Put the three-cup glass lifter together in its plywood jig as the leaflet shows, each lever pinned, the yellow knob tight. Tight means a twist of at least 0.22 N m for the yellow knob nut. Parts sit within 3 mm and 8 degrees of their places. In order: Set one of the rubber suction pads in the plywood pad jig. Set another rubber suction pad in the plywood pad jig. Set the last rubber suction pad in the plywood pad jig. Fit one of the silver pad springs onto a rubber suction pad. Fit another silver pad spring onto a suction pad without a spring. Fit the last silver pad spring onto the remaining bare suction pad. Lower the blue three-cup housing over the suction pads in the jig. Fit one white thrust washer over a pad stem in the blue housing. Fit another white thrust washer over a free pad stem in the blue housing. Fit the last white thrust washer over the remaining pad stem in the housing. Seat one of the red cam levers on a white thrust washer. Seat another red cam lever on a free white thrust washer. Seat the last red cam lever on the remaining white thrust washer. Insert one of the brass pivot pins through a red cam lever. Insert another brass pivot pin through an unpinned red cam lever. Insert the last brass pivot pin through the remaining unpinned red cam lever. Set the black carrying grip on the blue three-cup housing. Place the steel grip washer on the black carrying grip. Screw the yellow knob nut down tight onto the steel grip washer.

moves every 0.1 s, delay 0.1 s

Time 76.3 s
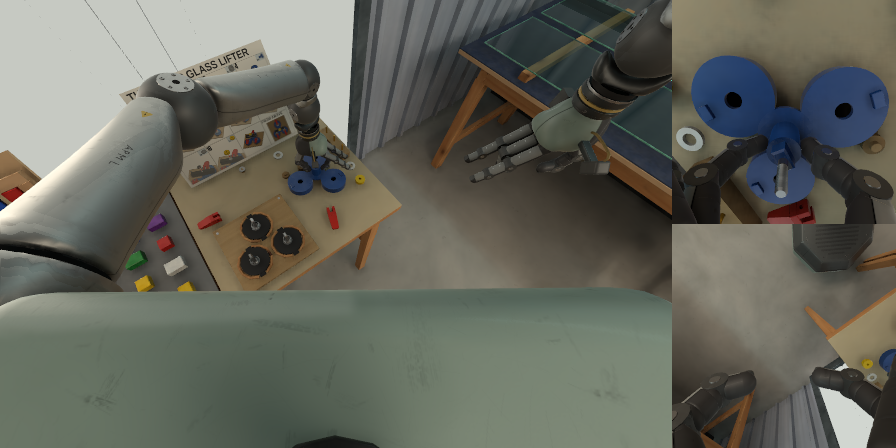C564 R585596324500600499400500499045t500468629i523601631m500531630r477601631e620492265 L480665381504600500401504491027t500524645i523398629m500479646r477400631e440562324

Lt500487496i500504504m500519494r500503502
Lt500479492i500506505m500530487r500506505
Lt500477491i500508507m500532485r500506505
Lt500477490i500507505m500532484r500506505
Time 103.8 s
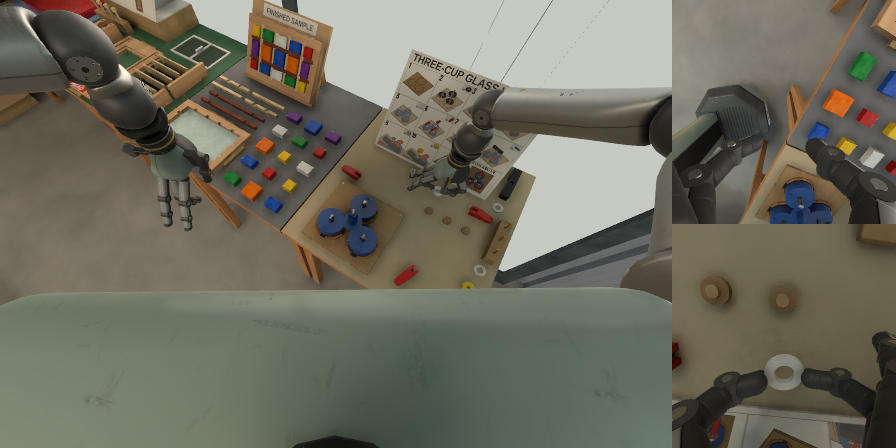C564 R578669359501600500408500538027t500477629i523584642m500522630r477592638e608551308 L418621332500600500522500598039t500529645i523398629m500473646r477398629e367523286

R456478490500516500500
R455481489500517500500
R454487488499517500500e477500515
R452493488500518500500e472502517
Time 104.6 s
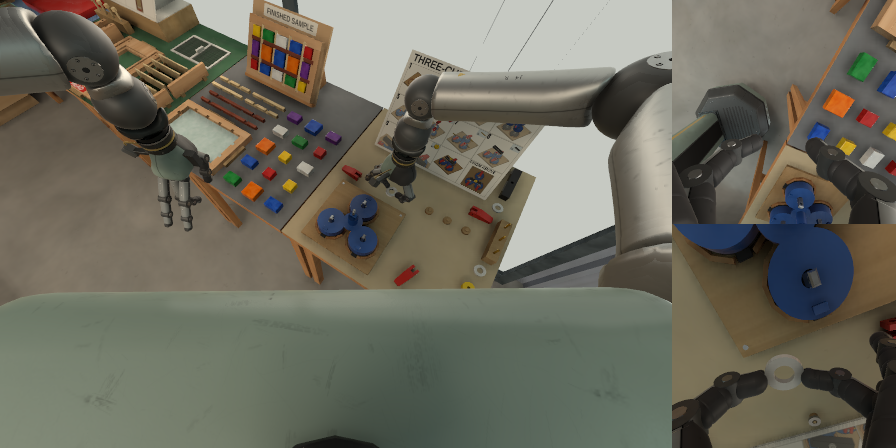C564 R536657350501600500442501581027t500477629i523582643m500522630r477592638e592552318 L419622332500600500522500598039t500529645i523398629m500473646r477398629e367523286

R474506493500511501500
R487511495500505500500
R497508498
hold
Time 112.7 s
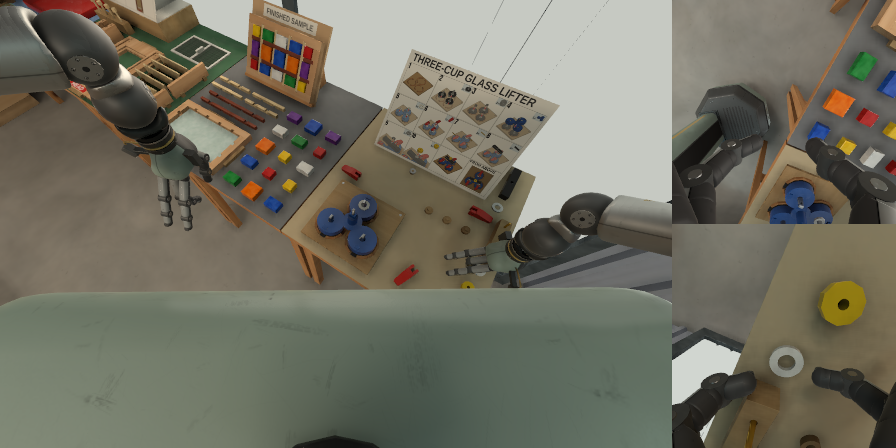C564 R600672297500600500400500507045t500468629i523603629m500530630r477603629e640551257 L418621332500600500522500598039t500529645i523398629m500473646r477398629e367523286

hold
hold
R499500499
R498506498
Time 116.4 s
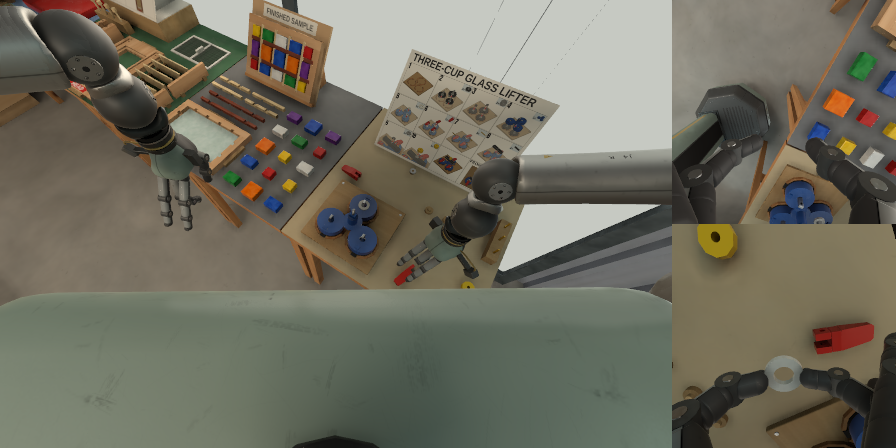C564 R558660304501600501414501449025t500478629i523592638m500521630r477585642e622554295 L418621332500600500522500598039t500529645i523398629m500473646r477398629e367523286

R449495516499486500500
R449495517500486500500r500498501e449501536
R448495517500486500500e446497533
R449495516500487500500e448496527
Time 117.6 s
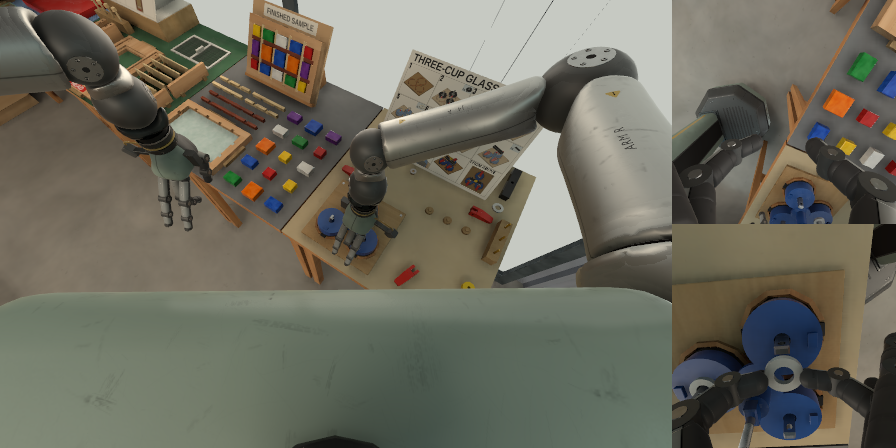C564 R513660320500600500443500418025t500478629i523592638m500521630r477583643e577554323 L419622332500600500522500598039t500529645i523398629m500473646r477398629e367523286

hold
hold
R502500499
hold
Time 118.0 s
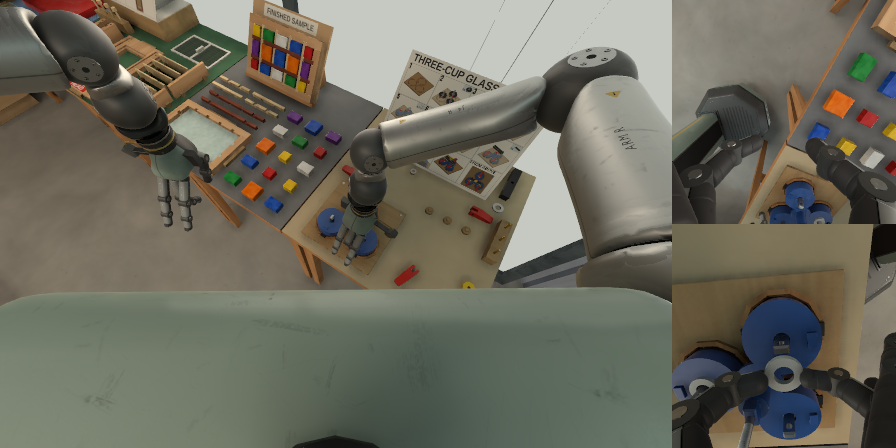C564 R513660320500600500443500418025t500478629i523592638m500521630r477583643e577554324 L419622332500600500522500598039t500529645i523398629m500473646r477398629e368523286

hold
hold
R505500496
R508501494
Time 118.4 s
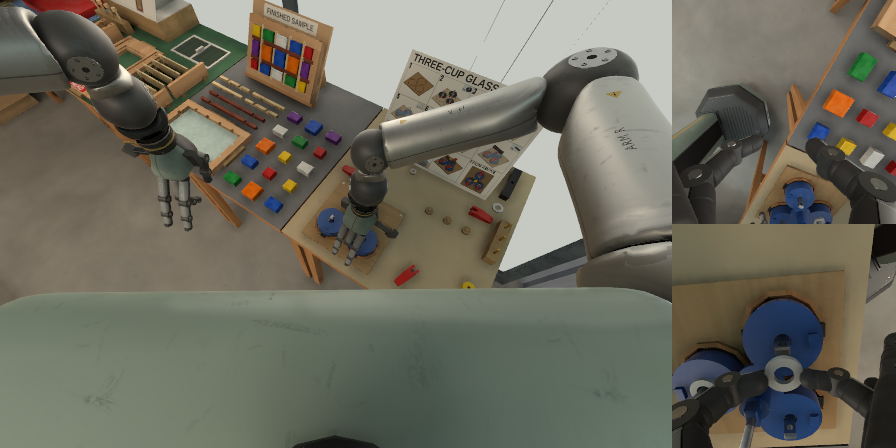C564 R513660320500600500443500418025t500478629i523592638m500521630r477583643e577554323 L419622332500600500522500598039t500529645i523398629m500473646r477398629e367523286

R510502493
R509502494
R505501496
R502500498
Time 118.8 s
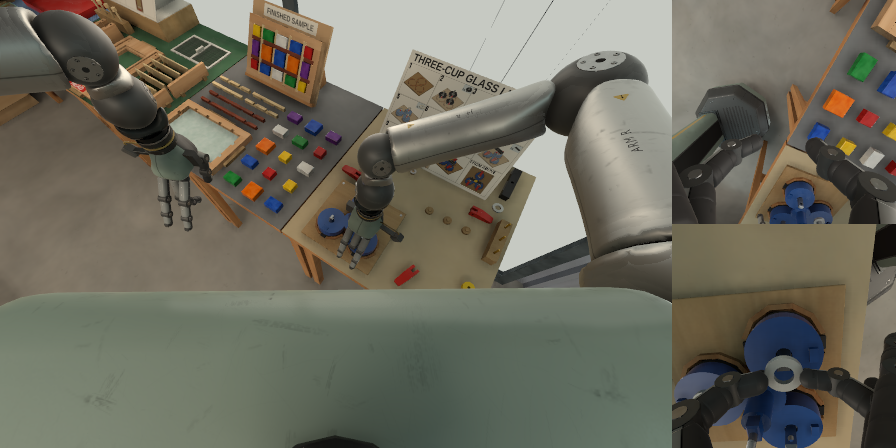C564 R516661318500600500443500418025t500478629i523592638m500521630r477583643e580554323 L419622332500600500522500598039t500529645i523398629m500473646r477398629e367523286

hold
hold
hold
R501500499
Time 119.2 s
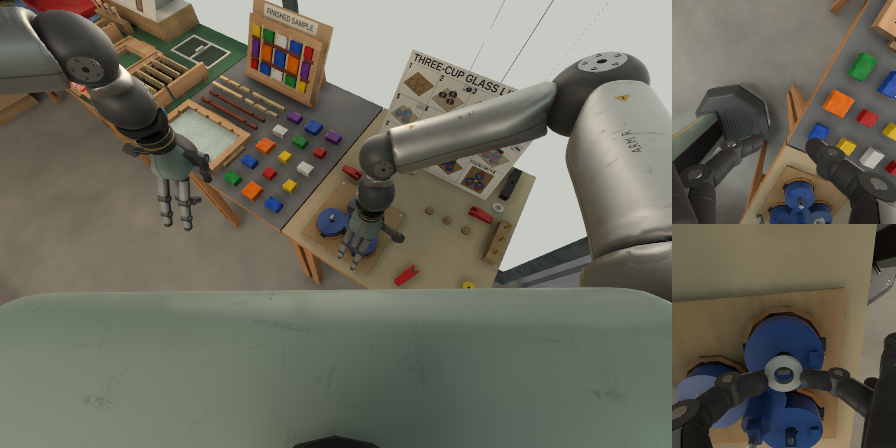C564 R516661317500600500443500418025t500478629i523592638m500521630r477583643e581554322 L419622332500600500522500598039t500529645i523398629m500473646r477398629e368523286

R501501499
R501503499
R500504499
R500504499
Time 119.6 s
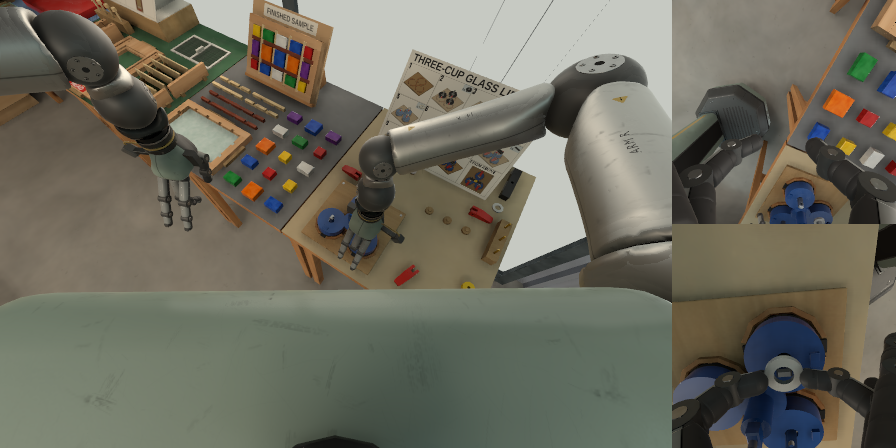C564 R516662317500600500443500418025t500478629i523592638m500521630r477583643e580555322 L419622332500600500522500598039t500529645i523398629m500473646r477398629e367523286

R501505499
R501505499
R501504499
R501504499
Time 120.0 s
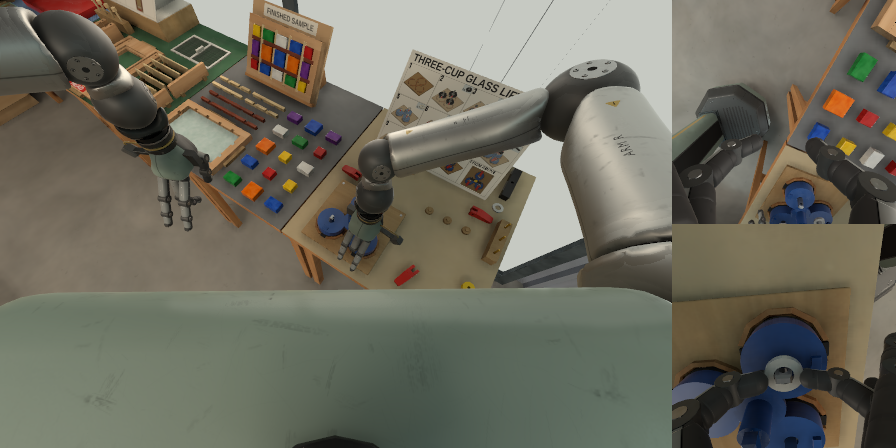C564 R516665317500600500443500418025t500478629i523592638m500521630r477583643e580557322 L419622332500600500522500598039t500529645i523398629m500473646r477398629e368523286

R501505499
R501505499
R501504499
R501504499
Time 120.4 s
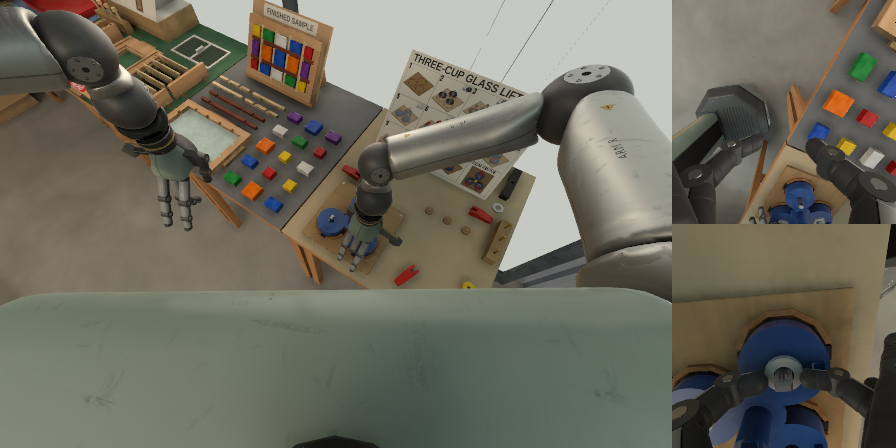C564 R516667317500600500443500418025t500478629i523592638m500521630r477583643e580558322 L419622332500600500522500598039t500529645i523398629m500473646r477398629e368523286

R501504499
R501499499
hold
R501499500
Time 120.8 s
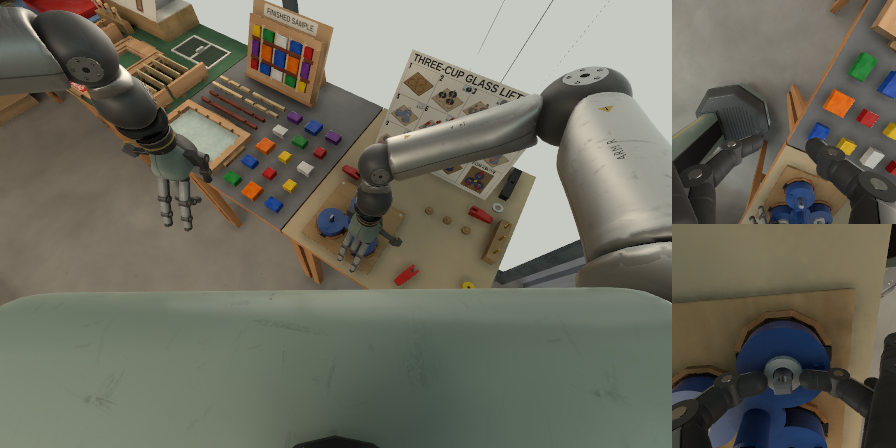C564 R516667317500600500443500418025t500477629i523592638m500520629r477583643e580559322 L419622332500600500522500598039t500529645i523398629m500473646r477398629e368523286

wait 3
Rt500502499m500498499
Rt500499500m500499500
Rm500501500
hold
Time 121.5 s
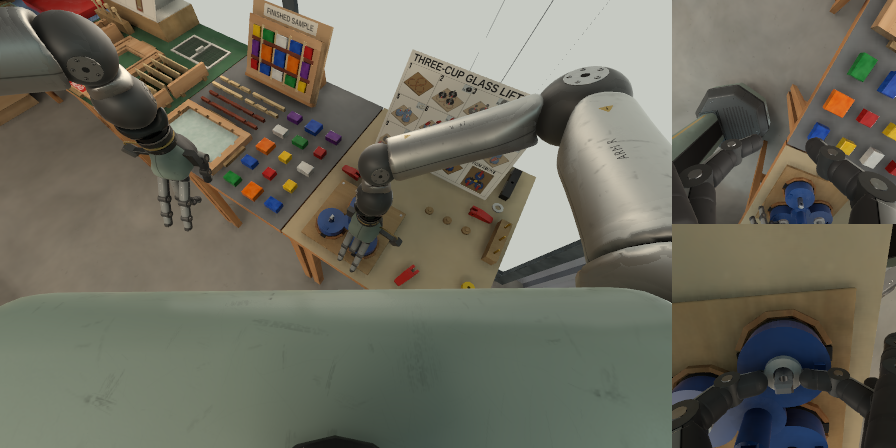C564 R516667317500600500443500418025t500477629i523592638m500520630r477583643e580559322 L419622332500600500522500598039t500529645i523398629m500473646r477398629e368523286

Rt500498500i500502499m500503500r500504498
Rt500497500i500503498m500504500r500505497
Rt500493500i500504497m500507500r500508495
Rt500493501i500505496m500509501r500511492
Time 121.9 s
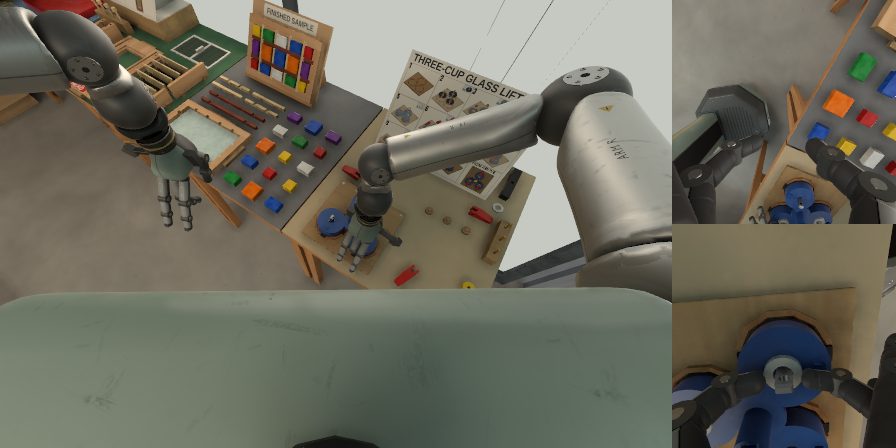C564 R516667317500600500443500418030t500475629i523593637m500523629r477586641e580559322 L419622332500600500522500598039t500529645i523398629m500473646r477398629e368523286

Rt500495500i500505496m500510501r500512491
Rt500497500m500509502r500510493
Ri500504497r500506495
Ri500504496m500505502r500504497
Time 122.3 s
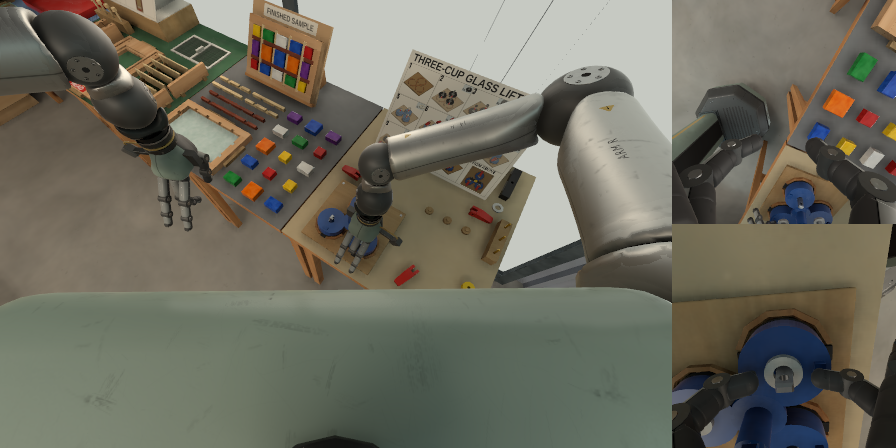C564 R516667318500600500443500418042t500470629i523597634m500530629r477598633e580558322 L419622332500600500522500598039t500529645i523398629m500473646r477398629e368523286

R502493499i500504496
R503481498r500503497
R512478498500496500500t500499500i500503498m500500501r500502498
R529484499500490500500m500497500
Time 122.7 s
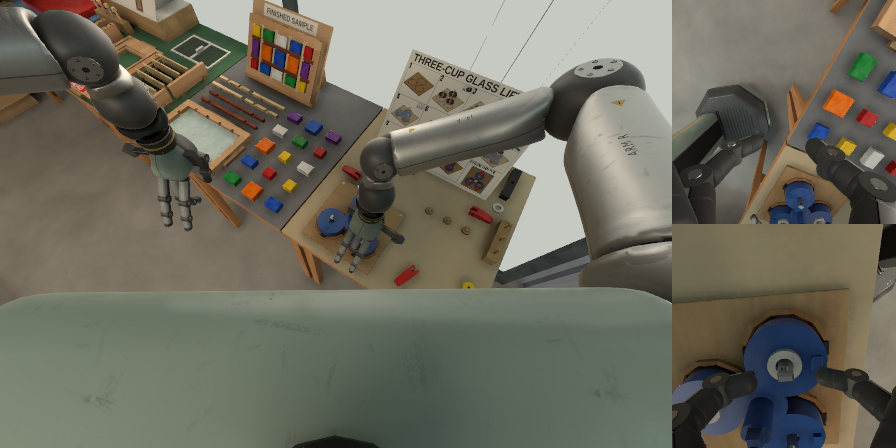C564 R517663317500600500443500418048t500469629i523601630m500534631r477601630e581556322 L419622332500600500522500598039t500529645i523398629m500473646r477398629e368523286

R544490499500487500500r500503497
R551492500500485500500r500503497e545485480
R553494499500483500500e543485476
R553494499500483499500
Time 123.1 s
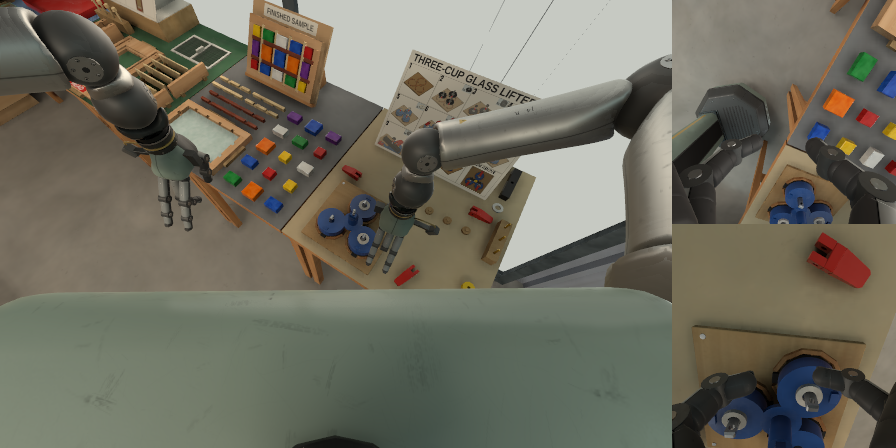C564 R533658317500600500460500409046t500468629i523603629m500531631r477601631e597550316 L419622332500600500522500598039t500529645i523398629m500473646r477398629e368523286

R552494501500482499500
R552494504500481500500
R553496507499480500500
R551498510500479500500
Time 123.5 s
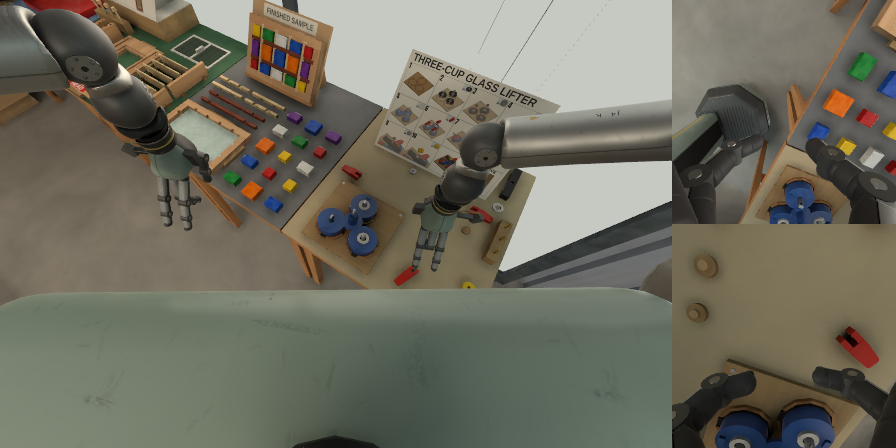C564 R556655318500600500486500401046t500468629i523603629m500531631r477600631e617545302 L419621332500600500522500598039t500529645i523398629m500473646r477398629e367523286

R551499512500478499500e526501468
R551499513500477499500
R550499513500476500500
R549499513500477500500
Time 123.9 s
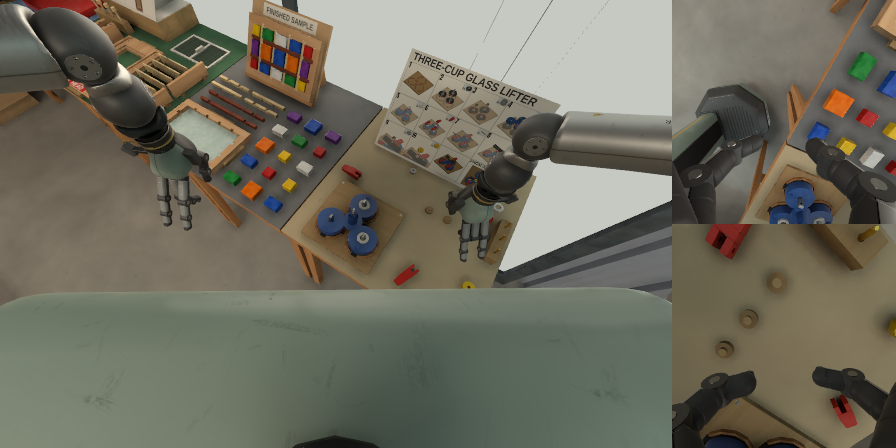C564 R581655324500600500523500403046t500468629i523603629m500531631r477600631e629544286 L418621332500600500522500598039t500529645i523398629m500473646r477398629e367523286

R550500513500477499500e510503481 Le500500502
R551500513500476499500
R548502515500476500500
R546506520500475500500
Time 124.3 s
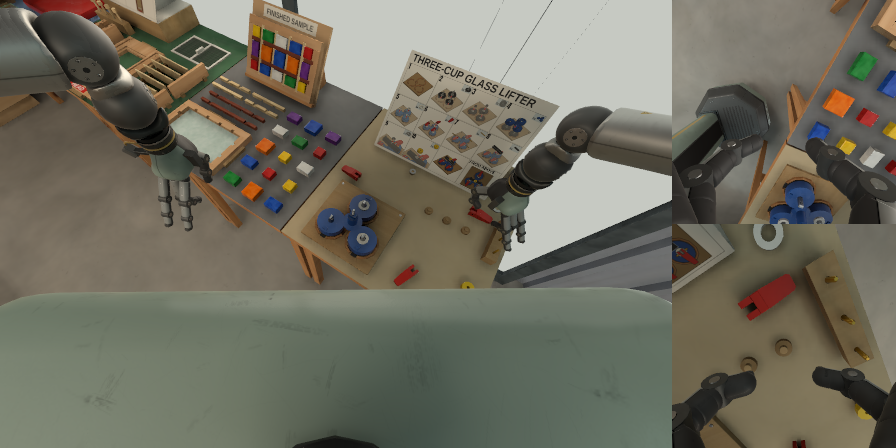C564 R603656331500600500555500417046t500468629i523603629m500531631r477600631e634545277 L418622332500600500522500598039t500529645i523398629m500473646r477398629e367524286

R542511525501474499500
R536516529501474499500
R531519528500476500500
R524521523500480500500
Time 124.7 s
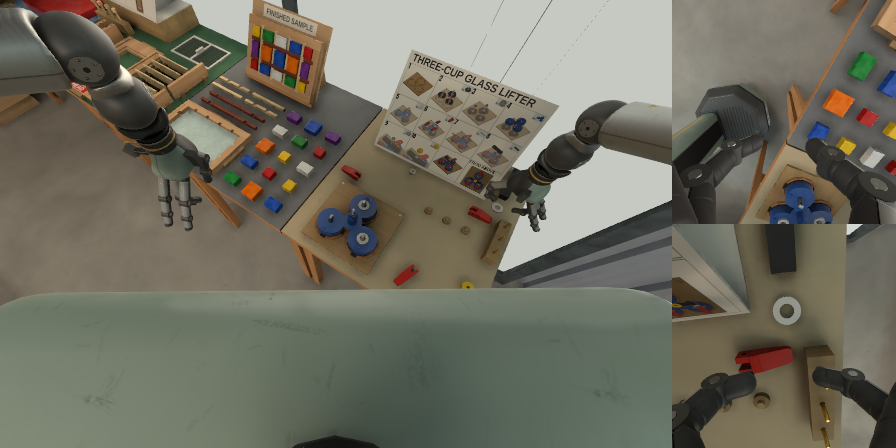C564 R621662343500600500583500444046t500468629i523603629m500531631r477600631e632546281 L418622332500600500522500598039t500529645i523398629m500473646r477398629e367524286

R516521515501486499500
R508519506501493499500
R502513501
R500506498
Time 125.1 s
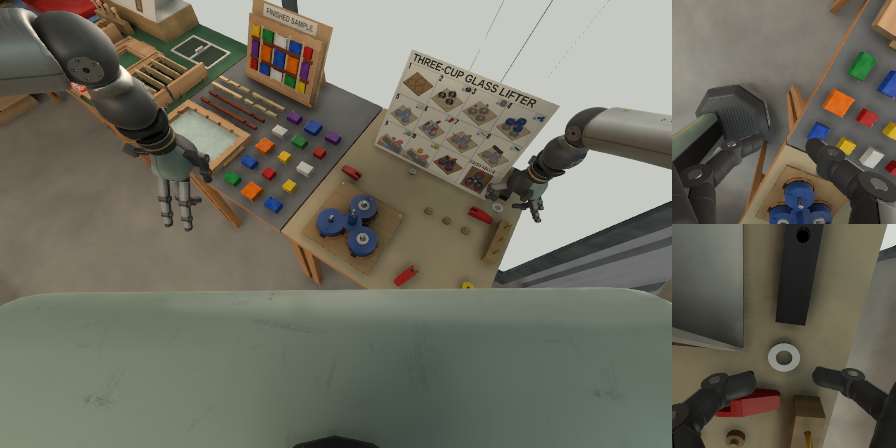C564 R627671348500600499591500459046t500468629i523603629m500531631r477600631e626551289 L418622332500600500522500598039t500529645i523398629m500473646r477398629e367524286

hold
R499499499
hold
hold
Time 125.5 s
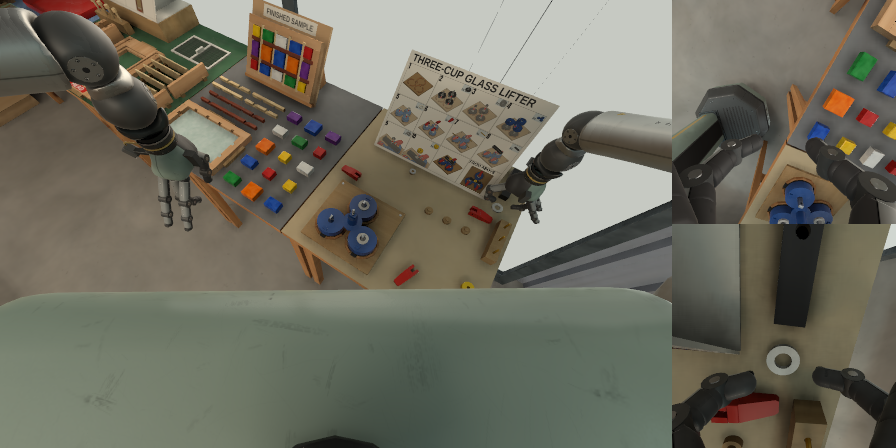C564 R627672348500600500591500459046t500468629i523603629m500531631r477600631e626552290 L418622332500600500522500598039t500529645i523398629m500473646r477398629e367524286

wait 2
R499498499
hold
R499499499
hold
R499500499
